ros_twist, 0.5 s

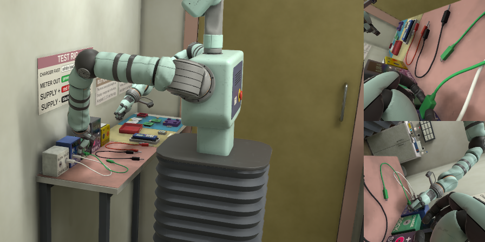R 426 -216 133, 42 29 -86, -6 95 29, 7, tips 15 26 91, 15 54 92, 5 37 62. L 485 -19 36, 29 -1 -96, 11 99 2, 6, tips 16 -25 90, 16 -51 91, 6 -38 52. Base. Camera -278 1605 651, 22 -94 -25, -97 -24 6

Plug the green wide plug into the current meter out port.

right_twist: {linear: {x: 0.000, y: 0.000, z: 0.000}, angular: {x: 0.00, y: 0.00, z: 0.00}}
right_gripper: {position: 0.007}
right_thumb: {thumb_x: 0.000, thumb_y: 0.000, thumb_z: 0.000}
right_index: {index_x: 0.000, index_y: 0.000, index_z: 0.000}
right_middle: {middle_x: 0.000, middle_y: 0.000, middle_z: 0.000}
left_twist: {linear: {x: 0.000, y: 0.000, z: 0.000}, angular: {x: 0.00, y: 0.00, z: 0.00}}
left_gripper: {position: 0.000}
left_thumb: {thumb_x: -0.001, thumb_y: 0.015, thumb_z: 0.007}
left_index: {index_x: -0.003, index_y: -0.011, index_z: 0.008}
left_middle: {middle_x: 0.000, middle_y: 0.000, middle_z: 0.000}
cmd_vel: {linear: {x: 0.000, y: 0.000}, angular: {z: 0.000}}
